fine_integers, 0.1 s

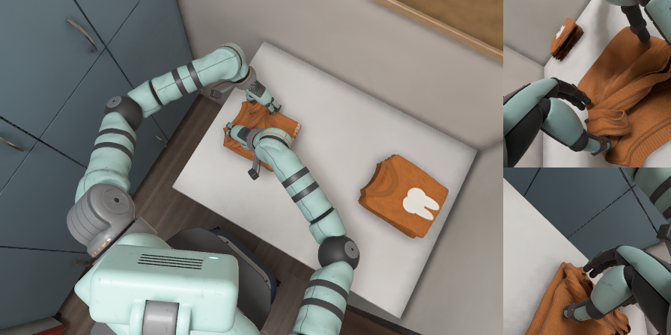R 425 202 50, 8 5 -100, -4 100 5, 56, tips 12 5 104, 18 74 105, 3 74 105. L 543 228 47, 7 -1 -100, -23 97 -3, 56, tips 12 -5 105, 18 -73 105, 4 -74 105. Base. Camera 189 -42 1146, 18 15 -97, 66 -75 0
42491,20214,4951,-536,30623,757,5619,1248,498,10440,1781,7362,10535,290,7391,10512,54333,22755,4683,-3513,30551,-319,5561,1231,-517,10456,1769,-7313,10518,357,-7363,10539,0,0,0

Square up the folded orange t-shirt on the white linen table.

42874,20035,5051,-684,30854,2132,5630,1323,436,10454,1769,7388,10562,295,7396,10507,54025,22426,4697,-3474,30682,1177,5579,1239,-528,10459,1765,-7328,10516,300,-7375,10513,3,8,0
